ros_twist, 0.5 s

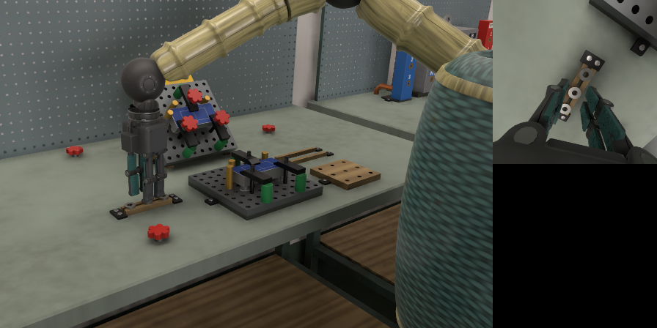R 634 330 46, 0 1 -100, -98 -20 0, 33. Base. Camera -259 804 489, 71 -60 -36, -63 -77 3

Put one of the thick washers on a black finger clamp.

twist: {linear: {x: 0.002, y: 0.000, z: -0.030}, angular: {x: 0.00, y: 0.00, z: 0.00}}
gripper: {position: 0.033}
cmd_vel: {linear: {x: 0.000, y: 0.000}, angular: {z: 0.000}}
